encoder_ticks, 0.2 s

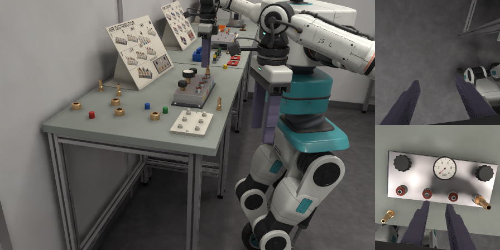R joints 114 75 -97 137 -75 97 86, 297 -284 1003, 0 -1 -100, -41 -91 1, 32. L joints 100 92 -78 126 103 -107 36, 300 400 1029, 0 0 -100, 0 -100 0, 68. Torso joints 363. Base. Camera 595 1098 1390, -15 -89 -43, -99 15 2
3340,2902,939,3604,1198,3148,3028,32,3184,3098,1157,3484,3217,828,2455,68,363,0,0,2048

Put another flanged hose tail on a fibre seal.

3300,2797,941,3620,1179,3087,3069,32,3184,3099,1157,3484,3218,828,2454,68,363,0,0,2048
